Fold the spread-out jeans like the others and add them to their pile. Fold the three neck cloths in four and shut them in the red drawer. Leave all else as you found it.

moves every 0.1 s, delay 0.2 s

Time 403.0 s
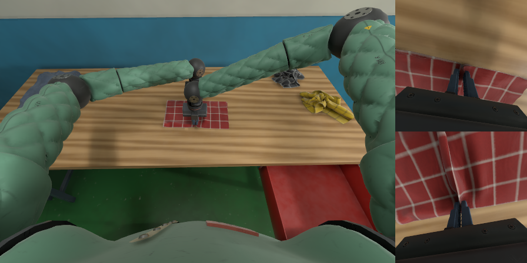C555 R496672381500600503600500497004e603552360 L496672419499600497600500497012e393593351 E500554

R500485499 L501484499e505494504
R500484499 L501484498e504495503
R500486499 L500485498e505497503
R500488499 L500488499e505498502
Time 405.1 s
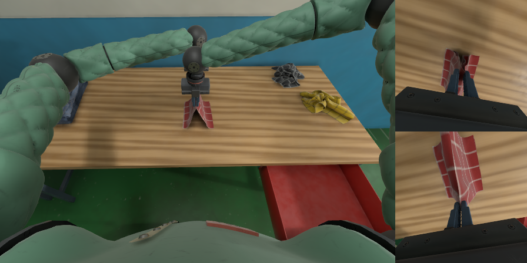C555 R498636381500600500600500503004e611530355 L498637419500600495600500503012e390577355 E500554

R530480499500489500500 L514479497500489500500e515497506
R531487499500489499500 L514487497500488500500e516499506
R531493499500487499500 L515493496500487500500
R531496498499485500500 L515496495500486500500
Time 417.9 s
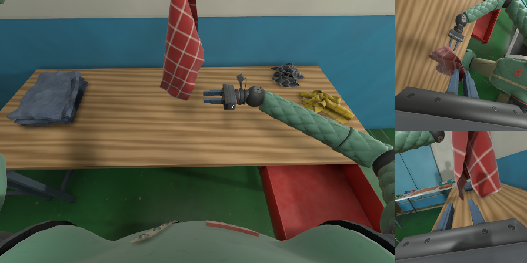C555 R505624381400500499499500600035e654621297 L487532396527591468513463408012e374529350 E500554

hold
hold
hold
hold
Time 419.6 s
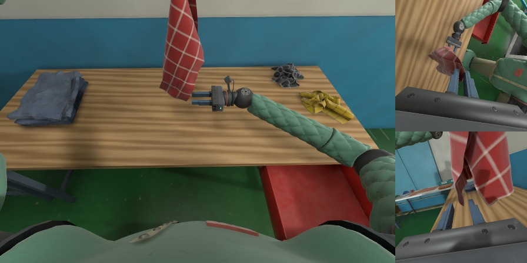C555 R492625380400500499499500600035e646627301 L487532396527591468513463408012e374529350 E500554

R486499498e487504510
R490498498
R494498499
hold
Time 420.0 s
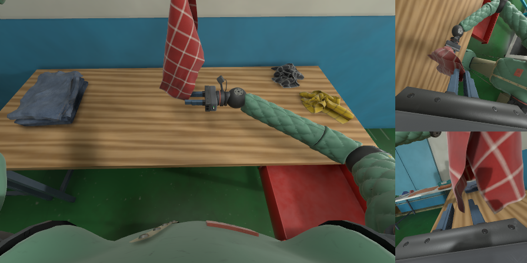C555 R485625380400500499499500600035e642628305 L487532396527591468513463408012e374529350 E500554

R500499499
R500499499500500500482
hold
hold
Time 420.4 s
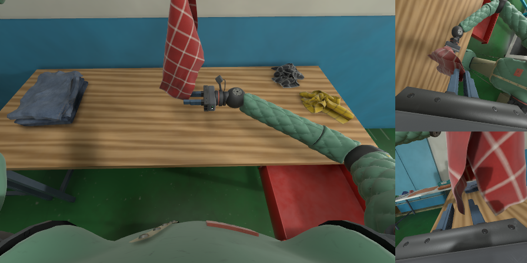C555 R484625380400500499499500600035e641629306 L487532396527591468513463408012e374529350 E500554

hold
R500499499500500500483
hold
hold
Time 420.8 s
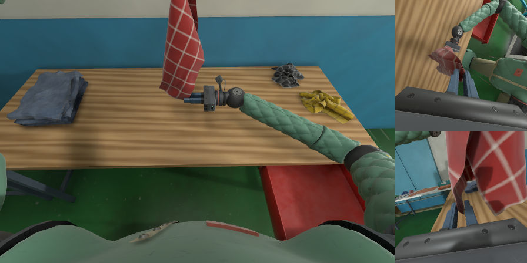C555 R484625380400500499499500600007e641629306 L487532396527591468513463408012e374529350 E500554

R499498499
hold
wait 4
R509494499500500497500 L493501498501500498500
R520489501500500493500 L484503498502500495500
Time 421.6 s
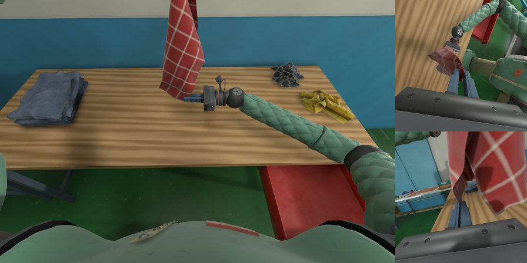C555 R484625380400500499499500600002e641629306 L487532396527591468513463408012e374529350 E500554

R530484502501500489500e527459508 L476506498503499493500
R537480503501500487500e531449508 L470510498504499492500
R538477503500499486500e530446507 L469512498504500490500
R535476503500499485500e524448507 L470513499504499490500
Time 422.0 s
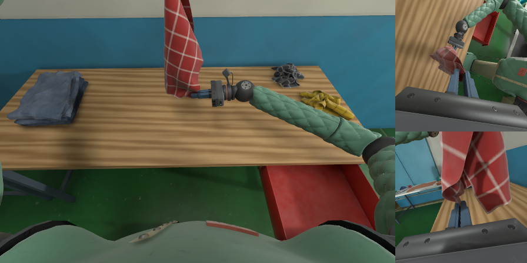C555 R494620381401511500500500600002e649618307 L480535396534590471511466407012e367533346 E500554

R529476503500500485500e518451508 L474515499504499491500
R525474503500500485500 L478516498504499491500
R521472503500499484500e504478507 L480518498505500491500e478522482
R518472503500499483500e505459512 L481519498505500492500
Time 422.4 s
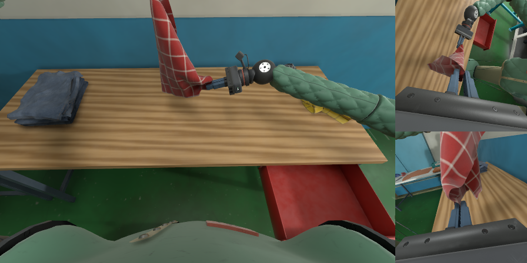C555 R509610383405532500500500600002e662594308 L468541396547585477508470405012e353542337 E500554

R517472502500500483500e504448515 L481521498504500492500
R519466503501500482500e502449514 L481523498504500491500
R516468501500500483500e496463514 L483524497505500491500
R514469501500500484500e494469514 L484525497505499492500
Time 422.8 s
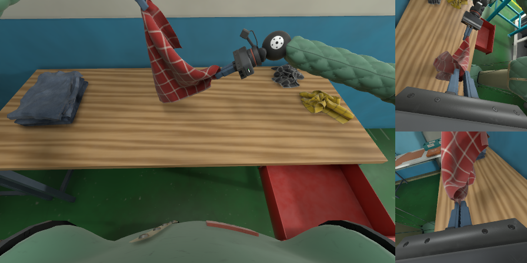C555 R517598385416555499499500600002e666575311 L460551396558580483504476403012e342551327 E500554

R514468502500500483500e491470516 L486525497504499492500
R513467502500500483500e488469518 L489526498504500492500
R510466502501500483500e485468520 L492527498505500492500
R509466502501500483500e485469519 L494527498505499492500
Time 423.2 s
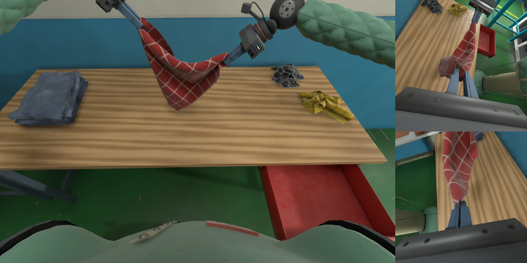C555 R524585386433574500499500600002e666559315 L454562395568573489503483402012e333561317 E500554

R507465502500500483500e481468521 L497525497504499491500
R503464502500499484500e477467523 L503525496504500491500
R499461502500499484500 L512529497503500491500
R496458502500500483500 L521530497503500491500
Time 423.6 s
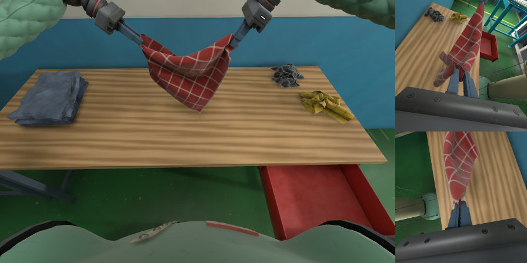C555 R527572387451587500499500600002e661544322 L452573395575565494502488401011e327569308 E500554

R492454503500500483500 L531533497503499491500
R489453503500500484500e461458525 L536534497503499491500e514529508
R488454502501500484500 L539533496502500491500e517529511
R488455501501500483500 L540531495502500491500e519532511
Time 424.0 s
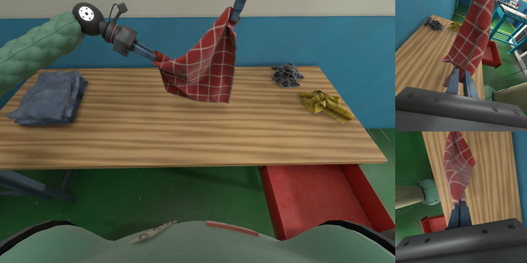C555 R525552389477597499499500600002e649527331 L462589394585553497501493400011e328579305 E500554

R489460501500500483500 L538527496503499491500e520534510
R490464501501500483500e458458512 L534523497503499491500e520533508
R493473500501500484500e462454504 L527517498503499491500e517530505
R497479499501500485500e466456499 L519510498503499491510
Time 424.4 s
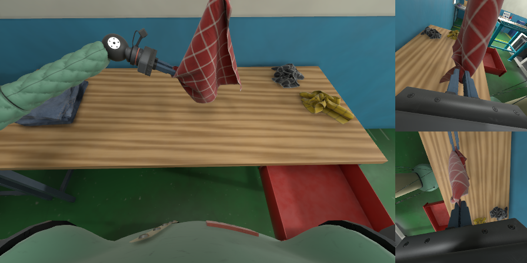C555 R519534390502600500499500600002e633508338 L479603392591541499500497400011e335592308 E500554

R500489499500500490500e477472498 L509502498502499494500
R501495499500500496500e487485499 L503498499501500497513
R502498499e492491499 L501498499500500498500
R502498499e494493500 L499498499500500498507
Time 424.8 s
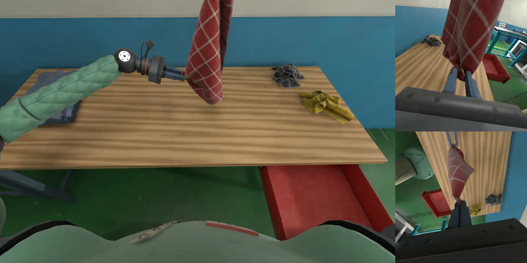C555 R518527391521598500499500600002e621489337 L485606392595531501501500400025e339602308 E500554

Re493493500 L495497498500500497500
Re493493500 L490497498500499496504
R499498498 L481498495500499495500
L471497493500499494503
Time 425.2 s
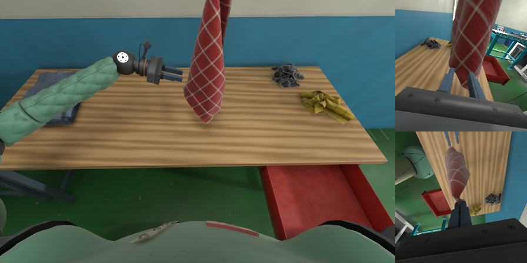C555 R518527391521598500499500600002e619484334 L483606392596527501501500400036e338604306 E500554

R501498498 L461498490500499494500
R502498499 L456498489501498494500e482503467
L460497491501498495500
L471497493500500497500
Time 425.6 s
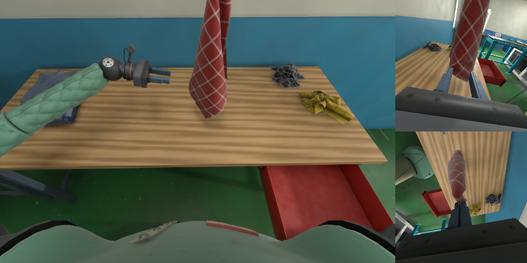C555 R517526391521598500499500600002e619482334 L469606389598518503503500400038e333607295 E500554

L486498496
R502499499 L497499498500500499500
L501499499
hold
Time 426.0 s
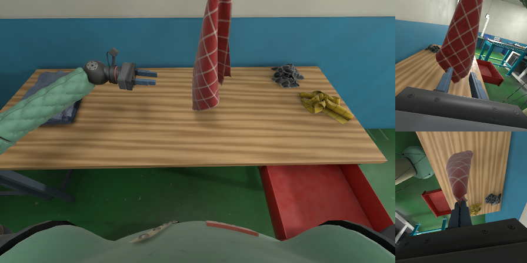C555 R518526391521598500499500600002e620483334 L458605387599514504504500400038e327605285 E500554

hold
hold
R502498498 L502498498
R503498497 L503498498
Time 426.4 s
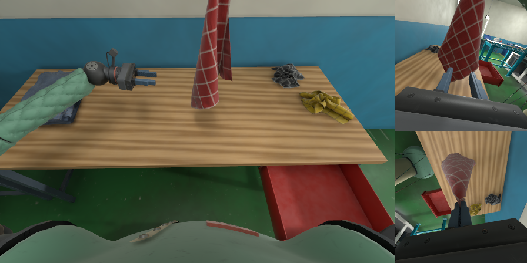C555 R517526391521598500499500600002e619483334 L458606387599514504504500400038e327606284 E500554

hold
hold
L501498499
hold
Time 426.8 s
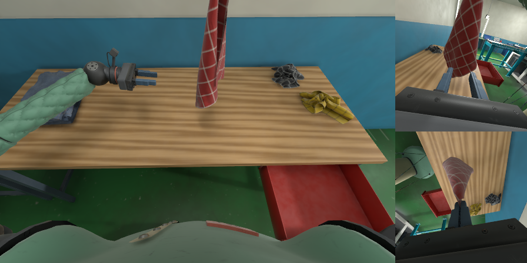C555 R518526390521598500499500600002e620483334 L458605387599514504504500400038e327606284 E500554

hold
hold
hold
hold
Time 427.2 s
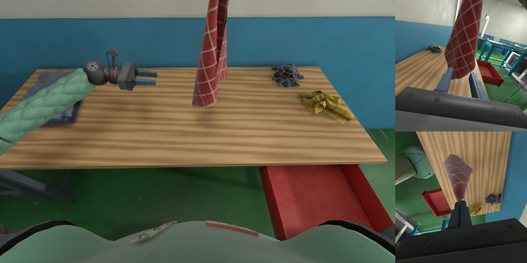C555 R518526390521598500499500600002e620483334 L458605387599514504504500400038e327606284 E500554

hold
hold
hold
hold
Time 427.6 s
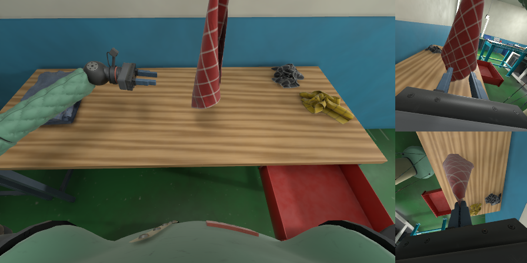C555 R518526390521598500499500600002e620483334 L458605387599514504504500400038e327606284 E500554

hold
hold
hold
hold
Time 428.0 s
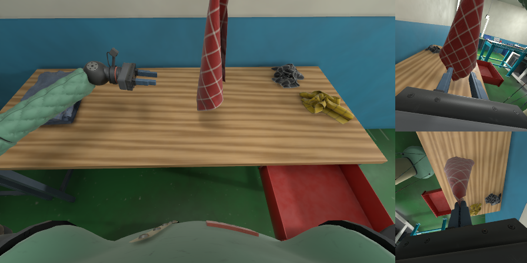C555 R518526391521598500499500600002e620483334 L458605387599514504504500400038e327606284 E500554

hold
hold
hold
hold
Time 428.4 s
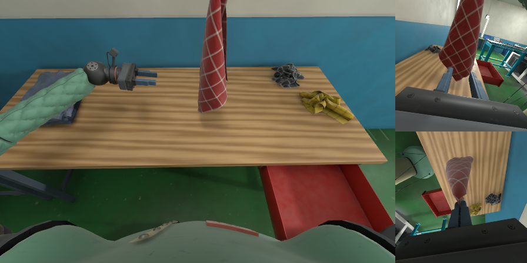C555 R518526391521598500499500600002e620483334 L458605387599514504504500400038e327606284 E500554

hold
hold
hold
hold
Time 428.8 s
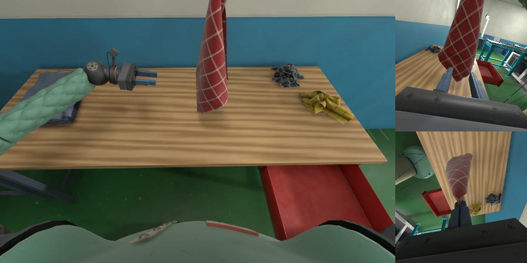C555 R518526391521598500499500600002e620483334 L458605387599514504504500400038e327606284 E500554

hold
hold
hold
hold
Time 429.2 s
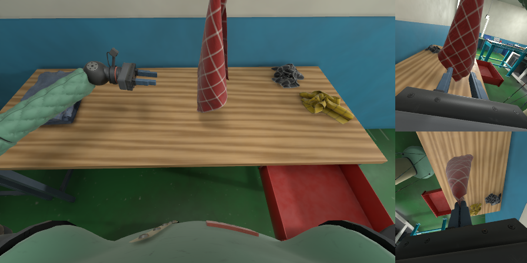C555 R518526391521598500499500600002e620483334 L458605387599514504504500400038e327606284 E500554

hold
hold
hold
hold
